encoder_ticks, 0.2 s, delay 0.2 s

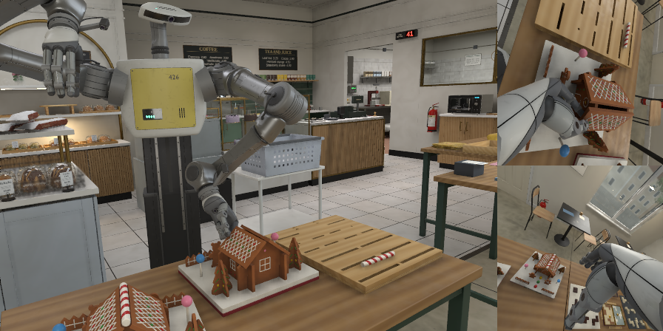R joints 86 70 -55 106 -104 86 -124, 603 -201 1323, 0 0 -100, 100 0 0, 104, tips 9 -10 133, 25 112 135, 7 113 135, -11 113 131. L joints 74 33 -127 121 20 -88 -72, 545 144 917, 94 -9 -33, 23 -55 81, 2, tips 16 -37 134, 18 -63 136, 7 -49 67, -11 -47 61. Torso joints 862. Base. Camera 1492 -14 1298, -96 22 -19, 23 97 -4
3032,2840,1422,3256,868,3032,633,104,9,-10,133,25,112,135,7,113,135,-11,113,131,2890,2424,601,3424,2281,1045,1224,2,16,-37,134,18,-63,136,7,-49,67,-11,-47,61,862,0,0,2048

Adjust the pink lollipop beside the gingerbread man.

3031,2840,1422,3256,868,3032,633,104,9,-10,133,25,112,135,7,113,135,-11,113,131,2890,2424,601,3424,2281,1045,1223,10,16,-32,134,17,-69,136,7,-47,77,-11,-44,70,862,0,0,2048
